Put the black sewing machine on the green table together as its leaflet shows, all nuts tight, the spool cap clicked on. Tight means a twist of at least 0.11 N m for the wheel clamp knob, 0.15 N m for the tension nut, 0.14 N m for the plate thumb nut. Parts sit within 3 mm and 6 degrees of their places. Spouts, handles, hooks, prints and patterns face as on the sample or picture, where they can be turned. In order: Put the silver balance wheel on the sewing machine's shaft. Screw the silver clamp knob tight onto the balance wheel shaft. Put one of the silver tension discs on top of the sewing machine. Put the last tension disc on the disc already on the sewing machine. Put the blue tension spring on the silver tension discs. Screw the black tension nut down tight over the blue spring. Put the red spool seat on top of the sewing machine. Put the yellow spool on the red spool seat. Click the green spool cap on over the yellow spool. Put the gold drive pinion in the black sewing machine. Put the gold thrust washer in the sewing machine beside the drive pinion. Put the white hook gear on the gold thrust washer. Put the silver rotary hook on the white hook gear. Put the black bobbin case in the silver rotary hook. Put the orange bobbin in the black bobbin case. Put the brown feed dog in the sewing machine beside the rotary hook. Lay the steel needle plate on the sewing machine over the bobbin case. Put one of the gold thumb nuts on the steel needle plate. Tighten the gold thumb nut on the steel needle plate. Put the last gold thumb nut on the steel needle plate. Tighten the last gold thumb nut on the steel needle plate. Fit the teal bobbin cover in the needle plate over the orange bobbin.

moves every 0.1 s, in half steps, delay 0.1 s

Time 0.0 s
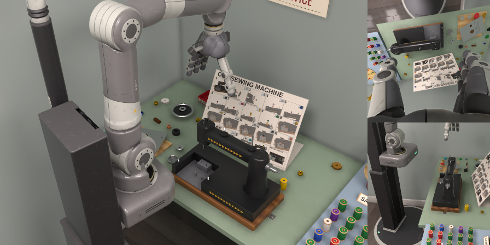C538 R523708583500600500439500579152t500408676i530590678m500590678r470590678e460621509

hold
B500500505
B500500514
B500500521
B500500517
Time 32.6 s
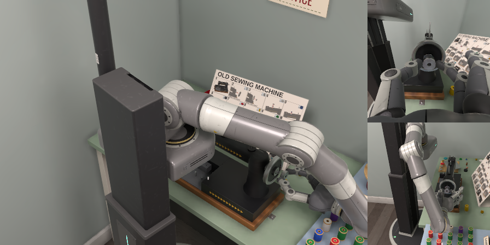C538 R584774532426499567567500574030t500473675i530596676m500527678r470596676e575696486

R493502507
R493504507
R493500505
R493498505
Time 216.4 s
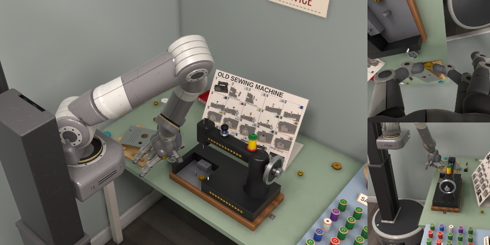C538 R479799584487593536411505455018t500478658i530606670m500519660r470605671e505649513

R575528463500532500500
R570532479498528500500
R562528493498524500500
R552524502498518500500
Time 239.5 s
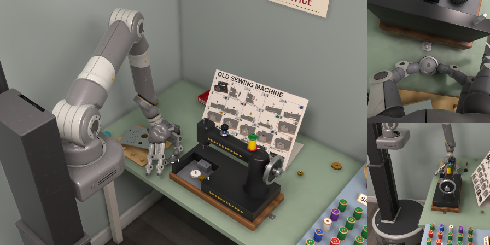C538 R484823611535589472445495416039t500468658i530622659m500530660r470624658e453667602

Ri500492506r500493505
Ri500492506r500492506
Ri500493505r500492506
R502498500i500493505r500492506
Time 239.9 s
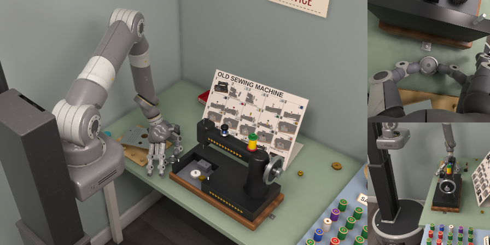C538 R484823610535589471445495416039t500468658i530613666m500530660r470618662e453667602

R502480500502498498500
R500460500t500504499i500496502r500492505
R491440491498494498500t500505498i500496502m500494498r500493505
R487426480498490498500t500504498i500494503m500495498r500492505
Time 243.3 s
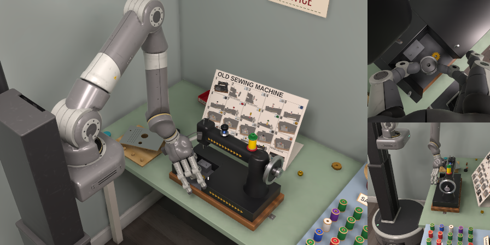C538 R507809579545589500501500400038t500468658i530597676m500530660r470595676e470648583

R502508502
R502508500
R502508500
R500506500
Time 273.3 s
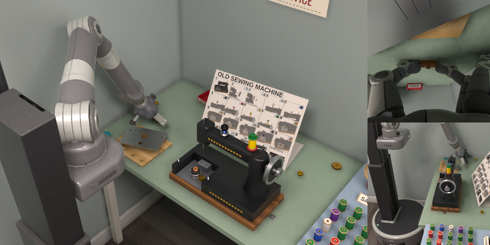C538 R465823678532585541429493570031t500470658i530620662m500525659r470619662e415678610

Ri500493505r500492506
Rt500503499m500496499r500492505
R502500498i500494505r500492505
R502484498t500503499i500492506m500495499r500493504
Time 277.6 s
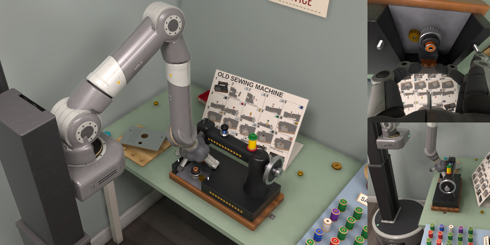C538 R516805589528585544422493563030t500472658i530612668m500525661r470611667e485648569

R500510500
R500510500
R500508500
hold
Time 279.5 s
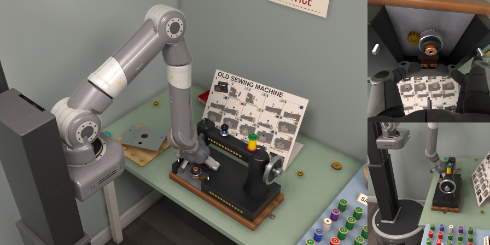C538 R516807589528585544422494563033t500470658i530612668m500527661r470610668e486651570

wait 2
R492488499498504502500t500494500i500503498m500508500r500504497
R484476498493510503500t500490506i500507494m500516511r500507495
R470472499489516506500t500482516i500508494m500517515r500512491
R455474503486522510500t500473517i500509493m500523514r500510492
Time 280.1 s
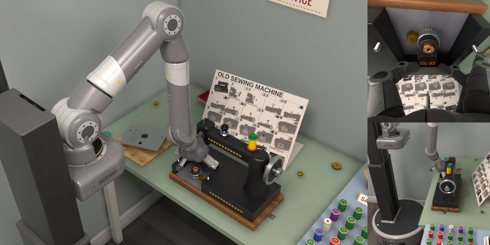C538 R514805589529587541425494566046t500466659i530615666m500535664r470613666e483647570

R444476509486526512500t500470511i500509492m500525507r500507494
R437476516483528516500t500470504i500505495m500527503
R435478524483528518500i500503497m500519500
R438482531483526518500r500501499
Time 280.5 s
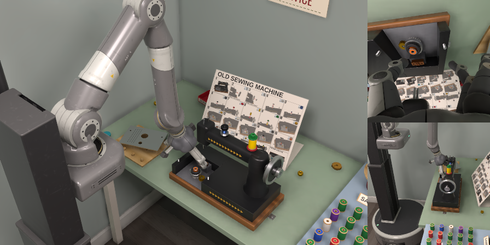C538 R503799590527593526439495579112t500431677i530623659m500566679r470623658e469638574

R442486533483526520500t500496499
R444488536484526522500t500497500
R447490538486524524500t500498500
R451494539488524524500t500499500
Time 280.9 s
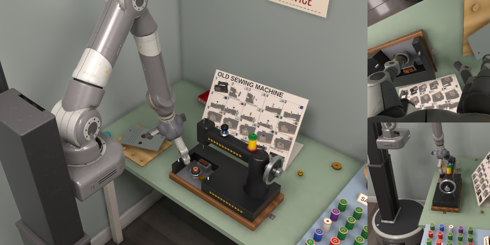C538 R489796597516598510457498590131t500422676i530624657m500576678r470624657e458632576

R455498542490524525500
R457504544490524527500
R461512544492524527500
R466516547496524528500
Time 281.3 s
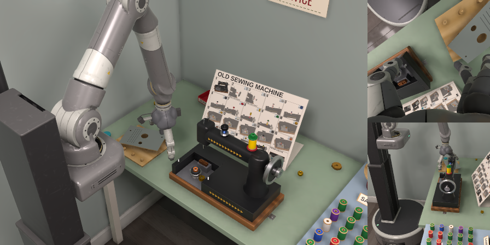C538 R478796606499600500475500597132t500421676i530624657m500576678r470624657e460634576

R470520548498522528500
R470522548500522528500
R470524550500524528500
R470524548502524529500
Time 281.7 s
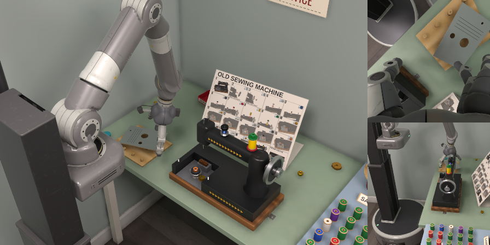C538 R470800617478598498493500600132t500421676i530624657m500576678r470624657e470643578

R470524548504524529500
R473524546504524529500e549556498
R473522544506522527500
R473522544506522525500
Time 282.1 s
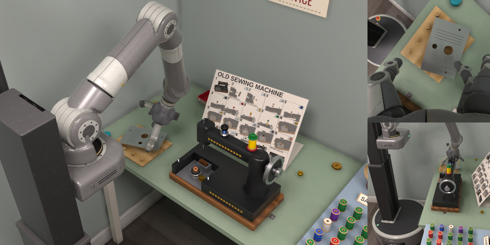C538 R462805628458591505511500599132t500421676i530624657m500576678r470624657e480655579

R476520537507520521500
R479518531507518519500
R484516526506514515500
R487514520504512513500
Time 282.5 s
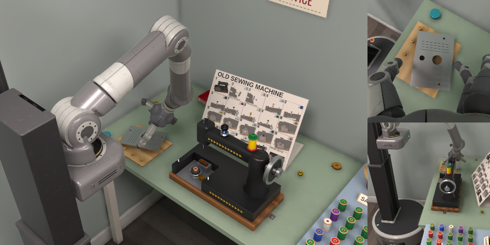C538 R456809637445582515526500597132t500421676i530624657m500576678r470624657e489666577

R490510515505508509500
R495506509503506505500
R497502504502504502500
hold
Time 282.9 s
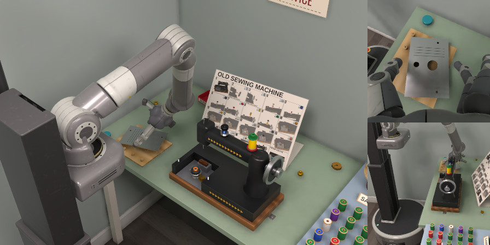C538 R454811640440577521532499595132t500421676i530624657m500576678r470624657e493672576

hold
hold
hold
R500514500
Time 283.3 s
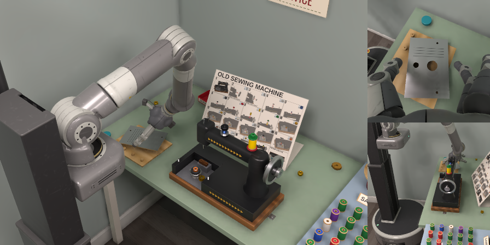C538 R454811640440577522533499594132t500421676i530624657m500576678r470624657e493672576

R502528498
R502532498
R500528498
R500522500
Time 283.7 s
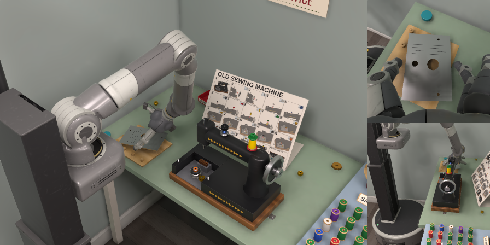C538 R454816640440577521533499594132t500421676i530624657m500576678r470624657e494676576

R500516500
hold
hold
hold
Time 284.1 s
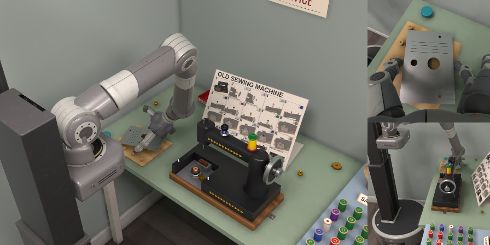C538 R454819640440577521533499594132t500421676i530624657m500576678r470624657e494680577

Rt500505500m500496500
Rm500495500
Rt500505500m500495500
Rm500495500
Rt500502500m500499500
R500502500502500500500t500501500
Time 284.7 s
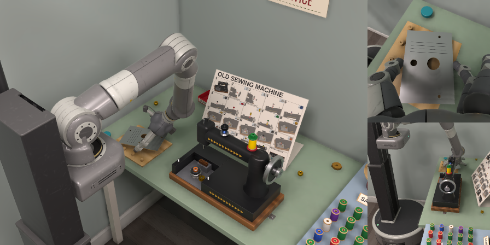C538 R454819640440577521533499594122t500425676i530624657m500571678r470624657e494680577

Rt500504501i500498502m500490501r500498502
Rt500511502i500494505m500479502r500494505
Rt500516502i500493506m500472501r500493506
Rt500517502i500492506r500492506
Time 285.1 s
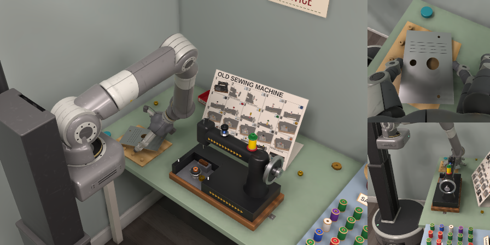C538 R454819640440577522533499594119t500426676i530620660m500568678r470621660e495680577

Rt500519502i500492506m500474500r500492506
Ri500492506r500492506
Ri500492505r500492505
R500500500i500492505r500492505
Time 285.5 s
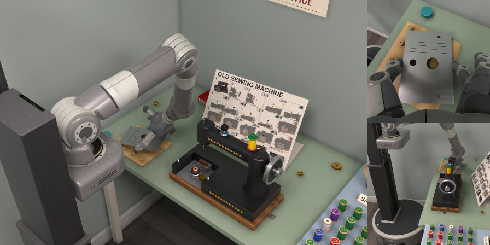C538 R454819640440577522533499594118t500426676i530611668m500567678r470611667e495680577

R500498500i500492505r500492505
R500494500i500492505r500492505
R500490500i500493504r500492505
R500484500
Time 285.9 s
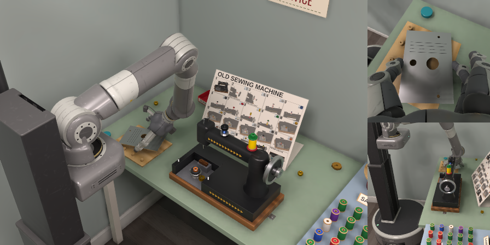C538 R454819640440577522533499594118t500426676i530601674m500567678r470603673e495679577

R500470498500496502500
R503462496500492500500
R505474491500482500500t500512500i500498500m500479499
R512482490500470500500t500513498m500485497r500500499
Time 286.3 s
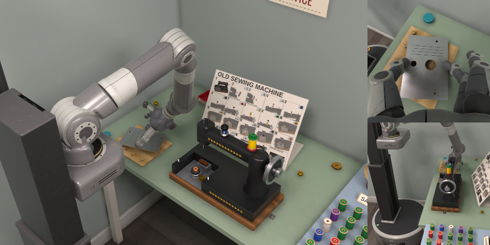C538 R454812640439577519529499596080t500441678i530598675m500544679r470598676e494675576

R515488484500466500500i500498501m500490498
R512490486500472500500t500483499i500529481m500503493r500527481
R505494491500486500500t500485499m500507493
Rt500493499m500505493
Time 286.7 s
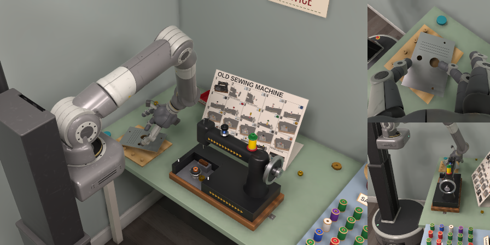C538 R457810636436577506507498600073t500440677i530612667m500536673r470612666e491674579

R500500500t500505499m500500493
R500500500t500508500m500497493
Rt500507500m500496493
Rt500506500m500496495
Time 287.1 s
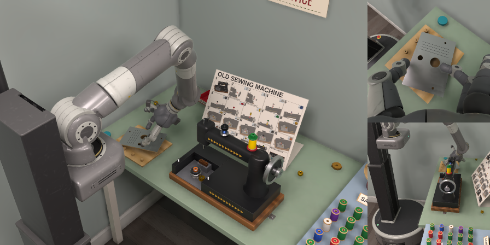C538 R457810636436577506507498600072t500441676i530625657m500536664r470624657e491674579

Rm500496498
Rt500505500m500496499
Rt500504500m500495500
Rt500497500m500495500
Rt500494500m500495500
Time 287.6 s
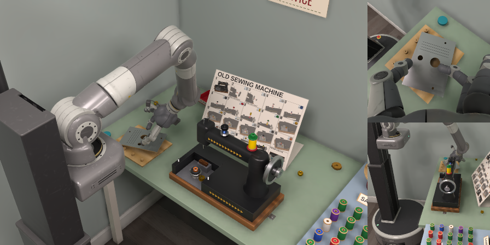C538 R457810636436577506507498600059t500448676i530625657m500531660r470624657e491674579

Rt500492500m500495500
Rt500492500m500495500
Rt500492500m500495500
Rt500489500m500495500
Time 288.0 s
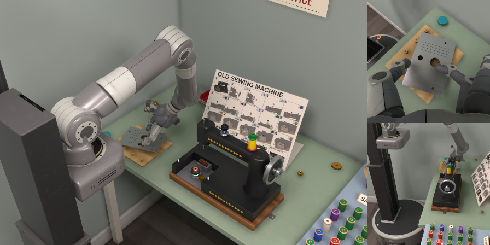C538 R457810636436577506507498600060t500441676i530625657m500524660r470624657e491674579

Rt500490500m500495500
Rm500495500
Rt500496500m500495500
Rt500497500m500495500
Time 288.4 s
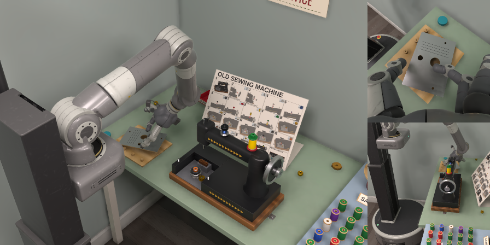C538 R457810636436577506507498600065t500431676i530625657m500518660r470624657e491674579

Rm500495500
Rm500495500
Rm500495500
Rm500495500
